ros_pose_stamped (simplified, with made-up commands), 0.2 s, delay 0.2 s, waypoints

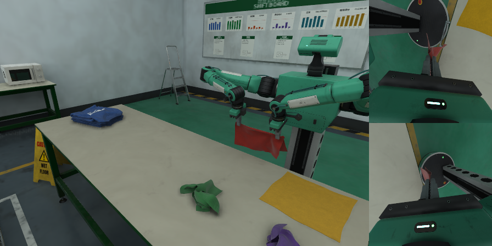R 319 -289 976, -32 0 -95, -95 0 32, 2. L 316 -51 966, -32 1 -95, 95 0 -32, 3. Base. Camera 1421 297 1459, -67 -64 -37, -69 72 0
right_pose: {position: {x: 0.3191, y: -0.2891, z: 0.9765}, orientation: {x: 0.697, y: -0.699, z: -0.112, w: 0.114}}
right_gripper: {position: 0.0023}
left_pose: {position: {x: 0.3158, y: -0.0511, z: 0.9660}, orientation: {x: -0.698, y: -0.698, z: 0.110, w: 0.116}}
left_gripper: {position: 0.0033}
base: {forward: 0.0000, left: 0.0000, turn_left: 0.000}

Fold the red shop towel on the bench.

right_pose: {position: {x: 0.3204, y: -0.2905, z: 0.9765}, orientation: {x: 0.694, y: -0.702, z: -0.112, w: 0.115}}
right_gripper: {position: 0.0000}
left_pose: {position: {x: 0.3166, y: -0.0511, z: 0.9650}, orientation: {x: -0.699, y: -0.697, z: 0.110, w: 0.117}}
left_gripper: {position: 0.0000}
base: {forward: -0.0731, left: -0.0001, turn_left: 0.000}
